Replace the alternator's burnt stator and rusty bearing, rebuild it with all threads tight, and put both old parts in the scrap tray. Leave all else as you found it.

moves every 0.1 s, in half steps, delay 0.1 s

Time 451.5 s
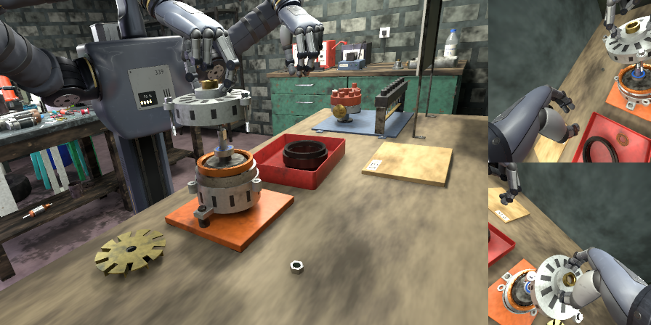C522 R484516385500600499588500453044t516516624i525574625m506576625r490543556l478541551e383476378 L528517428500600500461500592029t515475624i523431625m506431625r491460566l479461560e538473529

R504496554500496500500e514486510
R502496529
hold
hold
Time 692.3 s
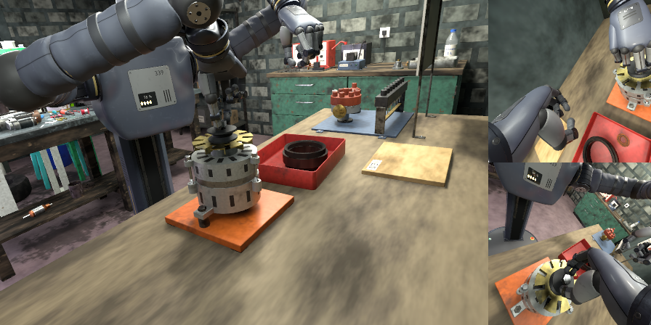C522 R485534394500600501514499599026t515527625i524567625m507567625r490540566l478539559e411507376 L528517428500600499460501592007t518468607i518437608m506457574r490460566l479461560e541478528

Rt500503500i500495500m500495500
Rt500500499i500495500m500495500
Ri500495500m500495500
Rt500503500i499500500m500499500
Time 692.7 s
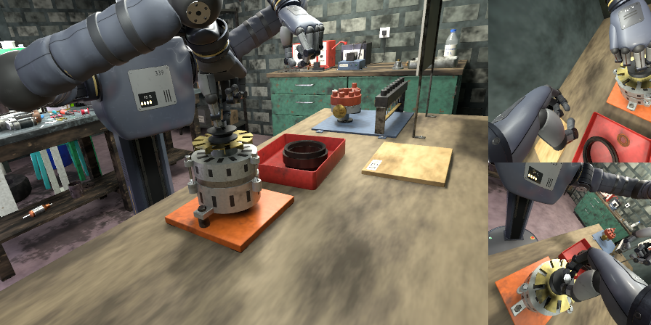C522 R485534394500600500514500599016t515530625i524561625m507561625r490540566l478539559e411507376 L528517428500600499460501592007t518468607i518437608m506457574r490460566l479461560e541478528

Rt500510498i499498499m499498499r500500499
Rt501517496i499495498m499495497r500500497l501500497
Rt502520493i499492497m499492496
R501500502500506500500t502518494r500500497
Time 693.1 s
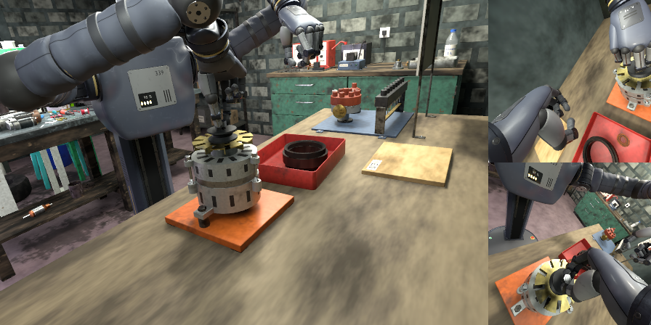C522 R485534393500600500514500599014t515532625i524560625m506560625r490540565l479539559e411507376 L528517428500600499460501592007t518468607i518437608m506457574r490460566l479461560e541478528

R501500502500542500500i498491497r500500497l501501497e459496485
R498498501500584500500r500500497
R498498501500604500500r500500497l500500498
R498498501502606499500r500500497l500500498e411480483
